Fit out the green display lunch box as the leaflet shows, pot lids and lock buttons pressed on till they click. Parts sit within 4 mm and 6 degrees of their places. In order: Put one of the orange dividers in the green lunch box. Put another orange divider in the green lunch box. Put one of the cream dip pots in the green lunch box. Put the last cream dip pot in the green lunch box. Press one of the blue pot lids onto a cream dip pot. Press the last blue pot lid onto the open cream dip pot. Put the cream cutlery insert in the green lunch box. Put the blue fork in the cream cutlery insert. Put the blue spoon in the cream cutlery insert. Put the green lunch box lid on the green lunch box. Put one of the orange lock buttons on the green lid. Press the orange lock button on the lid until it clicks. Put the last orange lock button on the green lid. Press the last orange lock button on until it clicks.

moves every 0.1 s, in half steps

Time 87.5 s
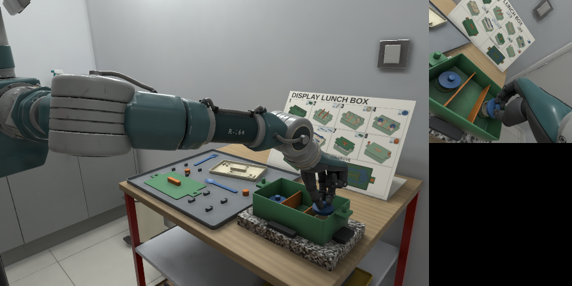C517 R553584399520598499572487568008t514533624i523558625m506554626r490542558l478541552e458520342

R496512502502500498500
R498520502502500496500
R500524502504500496500
R498524504
R498518504t500505498
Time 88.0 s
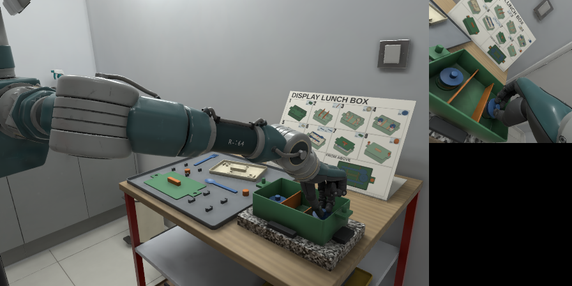C517 R554590399522598501571483568008t514533624i523558625m506554626r490542558l478541552e458521342

R500510506498500502500
R504504508494500504500
R504502510490500508500
R504502508488500511500
R500502504488500511500
